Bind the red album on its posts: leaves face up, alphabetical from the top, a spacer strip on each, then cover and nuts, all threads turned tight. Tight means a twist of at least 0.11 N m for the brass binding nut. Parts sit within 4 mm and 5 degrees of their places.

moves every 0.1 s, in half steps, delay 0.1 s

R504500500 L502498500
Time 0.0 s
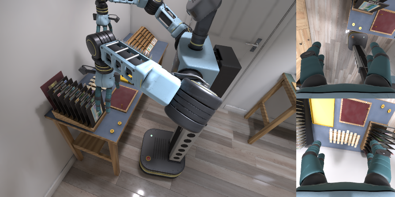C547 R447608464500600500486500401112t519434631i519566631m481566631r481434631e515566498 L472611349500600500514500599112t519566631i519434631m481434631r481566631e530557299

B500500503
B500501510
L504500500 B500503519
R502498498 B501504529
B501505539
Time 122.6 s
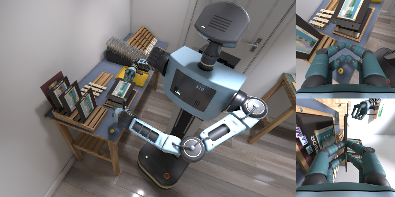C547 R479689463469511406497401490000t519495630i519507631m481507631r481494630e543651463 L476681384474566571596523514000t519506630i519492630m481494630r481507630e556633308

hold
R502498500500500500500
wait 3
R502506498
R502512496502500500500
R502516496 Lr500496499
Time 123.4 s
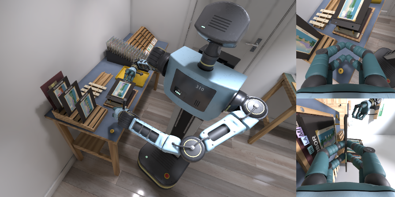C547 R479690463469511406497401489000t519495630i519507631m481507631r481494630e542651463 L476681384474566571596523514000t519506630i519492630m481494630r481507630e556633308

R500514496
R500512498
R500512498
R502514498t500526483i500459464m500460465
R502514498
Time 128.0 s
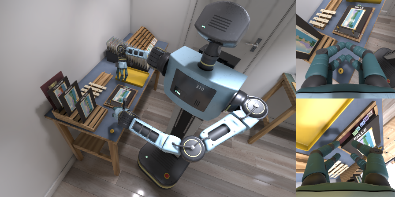C547 R466695476501590457557464426026t519479631i519521631m481521631r481479631e538641473 L476681384474566571596523514000t519506630i519492630m481494630r481507631e557633308

R418478473527408531500e434488514
R424484475524406528500e433498506
R428492480520404524500e431496504
R433500482516402520500e429488504
R435506484513400515500
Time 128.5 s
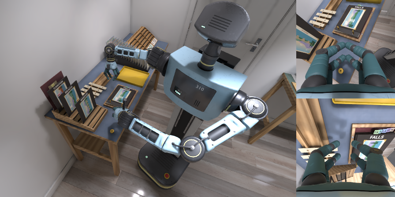C547 R449691471504598478597492478026t519479631i519521631m481521631r481479631e523640475 L476681384474566571596523514000t519506630i519492630m481494630r481507631e557633307

R437508484511398515500e430484500
R439508487511398513500e434494492
R439508487511398513500e439492491
R439508487511398513500
R439508485509398513500
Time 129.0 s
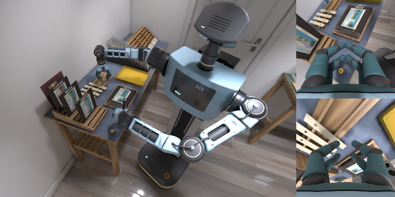C547 R434693468506599491586500551026t519479631i519521631m481521631r481479631e508637475 L476681384474566571596523514000t519506630i519492630m481494630r481507631e557633307

R445510487509406513500
R455516490507422511500
R468518493505444508500
R484516497503466506500
R496512500
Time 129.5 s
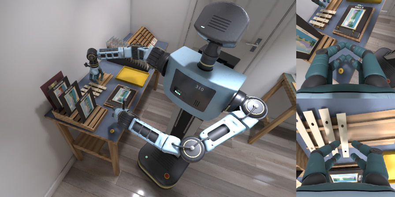C547 R422697466502600499538500592026t519479631i519521631m481521631r481479631e498632473 L476681384474566571596523514000t519506630i519492630m481494630r481507631e557633307

hold
hold
hold
hold
R500504500
R496512502
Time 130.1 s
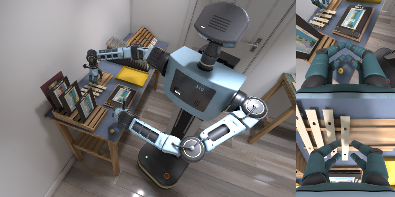C547 R422699466500600500532500595026t519479631i519521631m481521631r481479631e497632473 L476681384474566571596523514000t519506630i519492630m481494630r481507631e557633307

R492522503
R488530503
R492534503500502500500
R494532501
R500524502
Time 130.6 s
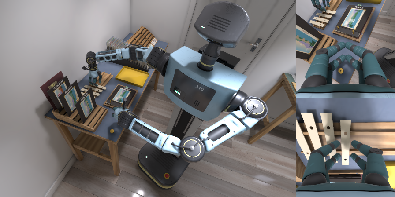C547 R419704466500600500532500595026t519479631i519521631m481521631r481479631e494633472 L476681384474566571596523514000t519506630i519492630m481494630r481507631e557633307

R500516500
hold
hold
hold
hold
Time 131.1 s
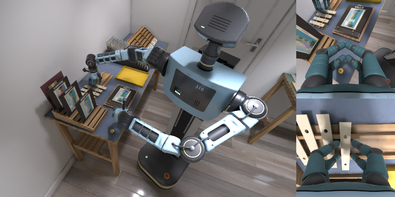C547 R419708466500600500532500595026t519479631i519521631m481521631r481479631e493634470 L476681384474566571596523514000t519506630i519492630m481494630r481507631e557633307

Rt500505500i500496500m500496500r500504500
hold
Rt500505500m500496500r500504500
Rt500501500i500499500m500496500r500504500
Ri500501500m500501500r500504500
Rt500504499i500496499m500496499r500504499
Rt500507497i500491497m500492497r500507497
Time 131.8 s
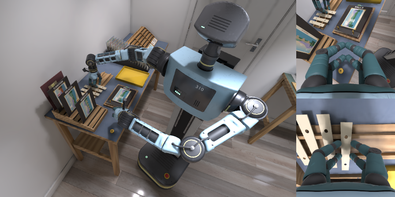C547 R419707466500600500532500595020t519483631i519519631m481518631r481483631e493634470 L476681384474566571596523514000t519506630i519492630m481494630r481507631e557633307

Rt500506498m500491497
hold
Rt500503499m500494498r500505498
R504498500t500503499i500495499m500496499r500504499
R504492500t500503499i500494498m500494498r500506498
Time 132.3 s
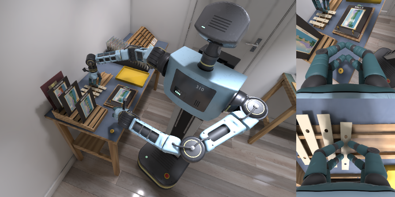C547 R419707466500600500532500595007t519489629i519512629m481512629r481488629e493634471 L476681384474566571596523514000t519506630i519492630m481494630r481507631e557633307

R506478499t500504499i500493498m500493498r500507498
R510458495t500505498m500492497
R528448478
R554450457r500507497e551516515
R584460435i500493497e573534510
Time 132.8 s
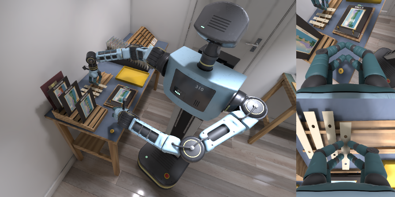C547 R421701464500600500532500595007t519489630i519512629m481512629r481488629e496632472 L476681384474566571596523514000t519506630i519492630m481494630r481507631e557633307

R608468415e586540508
R621472404e593548498
R628474397e589544494
R628478397498498498500e581532493
R624480396e569518496
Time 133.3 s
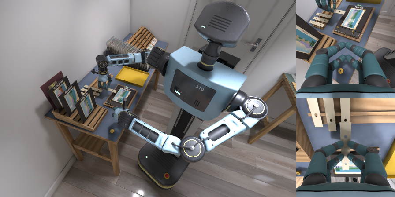C547 R444694446499600501532500595007t519489629i519512629m481512629r481488629e514641474 L476681384474566571596523514000t519506630i519492630m481494630r481507631e557633307

R609486405e551510494
R585494419498500498500e533510495
R560504439
R534516461
R516518479
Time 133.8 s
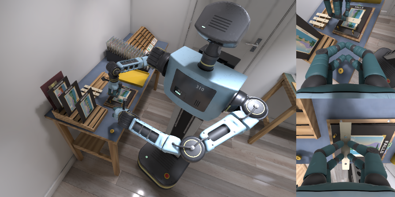C547 R463693428499600500532500595007t519489629i519512629m481512629r481488629e525643473 L476681384474566571596523514000t519506630i519492630m481494630r481507631e556633308

R507516491
R504510496
hold
hold
hold
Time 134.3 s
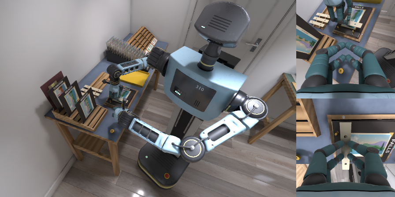C547 R464696426500600500532500595007t519489629i519512629m481512629r481488629e525644472 L476681384474566571596523514000t519506630i519492630m481494630r481507631e556633308

hold
Li500504498
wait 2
R497502486
R492504473
R491506467502498502500
R490504473
R496506482
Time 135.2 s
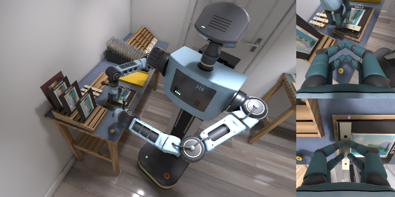C547 R462697422499600501531500595007t519489629i519512629m481512629r481488629e520646471 L476681384474566571596523514000t519506630i519493630m481494630r481507631e556633308

R499510490
R502514496
R502516498 Li500503499
R502516500
R502514500
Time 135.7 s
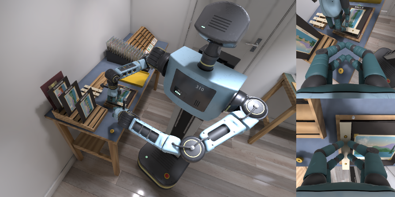C547 R462700420499600501531500595007t519489629i519512629m481512629r481488629e519646471 L476681384474566571596523514000t519506630i519493630m481494630r481507631e556633308

hold
hold
hold
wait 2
R502504500
R502510500
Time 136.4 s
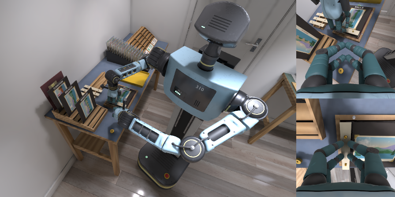C547 R462701420499600501531500595007t519489629i519512629m481512629r481488629e520646471 L476681384474566571596523514000t519506630i519492630m481494630r481507631e556633308

R502514500
R502512500
R502508500
R504504500498500500500
R504500500
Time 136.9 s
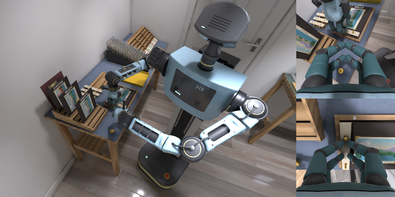C547 R461704420499600501531500595007t519489629i519512629m481512629r481488629e520647470 L476681384474566571596523514000t519506630i519492630m481494630r481507631e556633308

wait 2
Rt500504499i500494498m500493498r500506498
Rt500501500i500498500m500498500r500502500
R502494500t500497501i500502501m500503501r500497501
R502486500t500495502i500504502m500504502r500496502
R498470504500502502500i500505502m500505502r500495502
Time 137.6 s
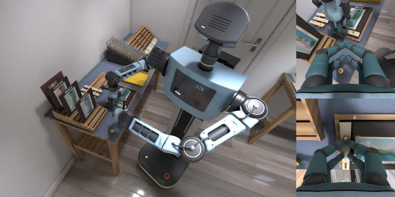C547 R462703420500600500531500595008t519488630i519512630m481512630r481488630e520647470 L476681384474566571596523514000t519506630i519492630m481494630r481507631e556633308

R489448507500506502500t500497501i500503501m500503501r500497501
R471424515500516502500
R444402525500528502500
R419388533498540504500e432484500
R400378539498548504500e413458508
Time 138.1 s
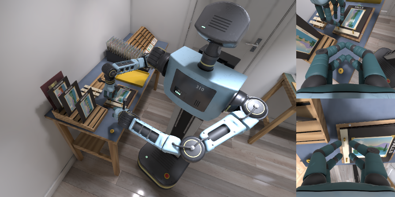C547 R455689423498600499541501591016t519484631i519516631m481516631r481484631e517646471 L476681384474566571596523514000t519506630i519492630m481494630r481507631e556633308

R392372543497552506500e403440512
R388368542497552506500e401428509
R388366542497552506500e403424502
R388366542497554506500e406416494
R391372535497556508500e411418484
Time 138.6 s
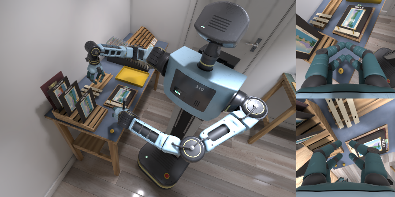C547 R431662433495600499572505569016t519484631i519516631m481516631r481484631e497634472 L476681384474566571596523514000t519506630i519492630m481494630r481507631e557633307

R392384523497558508500
R398408497497562508500
R405440466497568508500
R411466436497574510500
R417484418497580510500
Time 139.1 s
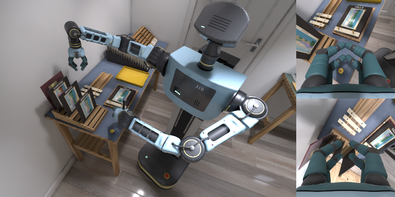C547 R408643433491600499595509530016t519484631i519516631m481516631r481484631e479618466 L476681384474566571596523514000t519506630i519492630m481494630r481507631e557633307

R420494411497580510500
R424500409497576510500
R433506416497564510500
R448514427497548508500
R467516443497530506500
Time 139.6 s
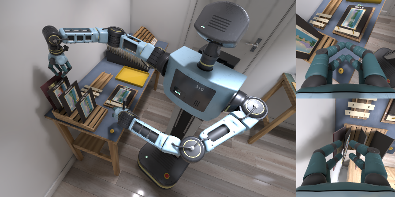C547 R391642414487599504596514478016t519484631i519516631m481516631r481484631e466600452 L476681384474566571596523514000t519506630i519492630m481494630r481507631e557633307

R481514462
R494510481
hold
R502502498500500502500
hold
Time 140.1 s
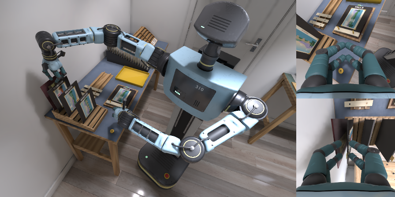C547 R387645408485599505594515469016t519484631i519516631m481516631r481484631e462595444 L476681384474566571596523514000t519506630i519492630m481494630r481507631e557633307

hold
R504498500
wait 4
R506496503
Lt500497499i500504498
hold
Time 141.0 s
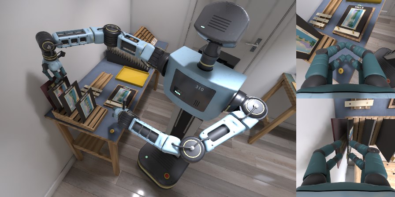C547 R387645408485599505594516469016t519484631i519516631m481516631r481484631e462595445 L476681384474566571596523514000t519506630i519492630m481494630r481507631e557633307

hold
R504498500
Lt500498499
hold
R504500500502500504500t500504499i500496499m500495499r500504499
R506504501503500508500t500511496i500486495m500485494r500514495 Li500504499
R508508501507500517500t500505498i500494498m500493498r500506498
R510514499508500523500t500511496i500484493m500484493r500516493
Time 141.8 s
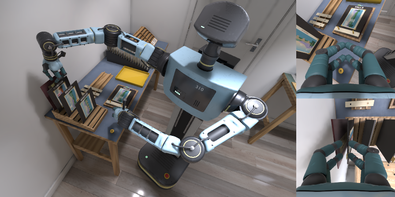C547 R388645408483598506593518469009t519487630i519512630m481512630r481487630e462595446 L476681384474566571596523514000t519505630i519492630m481494630r481507631e557633307

R510518499508500527500t500496502i500505503m500506503r500495503 Lr500497498
R510522499508500525500
R508526497506500519500
R508532499503500510500
R506532499 Lr500497499
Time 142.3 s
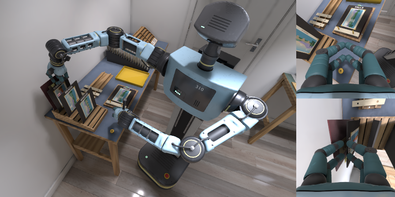C547 R388649408467594511589535470007t519488631i519511631m481511631r481489631e465600452 L476681384474566571596523514000t519505630i519492631m481494630r481507630e557633307

R506528501
R504518500
hold
Li500503498
hold
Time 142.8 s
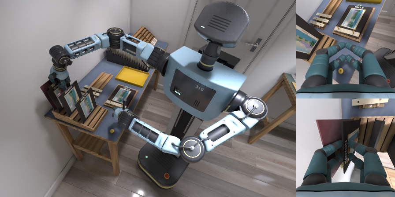C547 R389655408465593512588537470009t519487631i519512631m481513631r481487631e466601452 L476681384474566571596523514000t519505630i519492630m481494630r481507630e557633307

Lt500498499
hold
Rt500504500i500495500m500495500r500505500 Lr500496499
hold
Rt500504500i500494500m500495500r500506500
Rt500499500i500499500r500501500
Rt500511495i500482491m500483491r500518491
Rt500522487i500467477m500468478r500533477 Lm500504498
Rt500530480i500459464m500459465r500542464
R502492500498500496500t500528481i500460466m500461467
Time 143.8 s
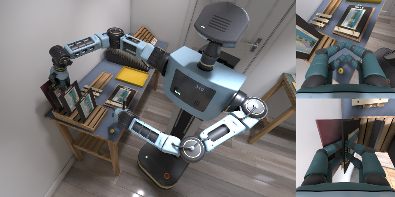C547 R389655408465593512588537470000t519491630i519507631m481507630r481492631e466601452 L476681384474566571596523514000t519505630i519492630m481494630r481507631e557633307

R502482502497500488500i500461467m500462468
R498464504491500469500i500462468m500463469
R497448510484500454500
R505438533474500452500
R518440566465498459500 Lt500499500
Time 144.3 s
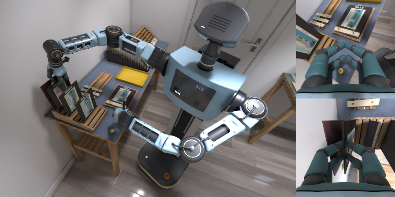C547 R388651409481598507593521469000t519493629i519506630m481506630r481493630e463597447 L476681384474566571596523514000t519505630i519492630m481494630r481507631e557633307

R539454622458498476500
R558472668454498496500t500524484i500461466m500461467r500538468
R573492697451500508500e585644608 L504498502500500500500t500498499r500497498
R580504706451502514500e586640578 L504498502
R583512702451506512500e577594557
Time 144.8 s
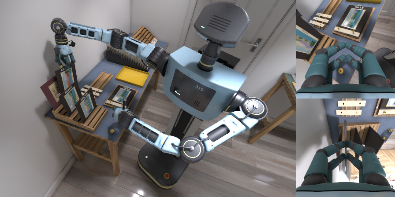C547 R396641434496597476595496469000t519494628i519507630m481507630r481494629e471609460 L476681384474566571596523514000t519506630i519492630m481494630r481507631e557633307

R586518684451510508500e572548550 Lm500503499
R594530641452518496500e568528546
R602542595453526482500e573528541
R610554548455532468500e579542533
R615564516454538458500e592550528
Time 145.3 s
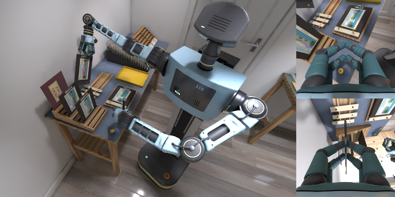C547 R416647469490579440591482461000t519494628i519507630m481507630r481494629e491626473 L476681384474566571596523514000t519505630i519492630m481494630r481507630e557633307

R619568496452540452500e599556521
R621570491450540449500e605554513
R621570489450540449500t500524485i500460465m500460465e606556503
R623572489450540447500
R622574487450540447500e606552483
